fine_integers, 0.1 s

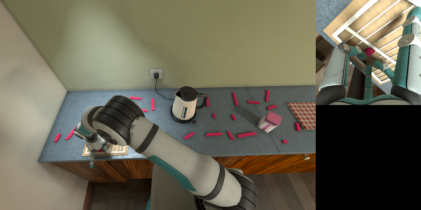R 318 547 30, 4 0 -100, 12 -99 0, 26, tips 0 -21 133, 110 -36 132, 12 17 132, -12 17 133, -110 -36 132. Base. Camera 15 196 904, 59 3 -81, 6 -100 0
31774,54685,2959,-31337,-1887,-696,2612,0,-2113,13289,11015,-3566,13174,1219,1675,13229,-1238,1738,13281,-11018,-3565,13172,0,0,0

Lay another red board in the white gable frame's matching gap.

32070,50397,4959,-31215,-3251,-685,2635,0,-2073,13289,11392,-3658,12795,1220,1693,13225,-1240,1758,13277,-11395,-3658,12792,-9,15,1
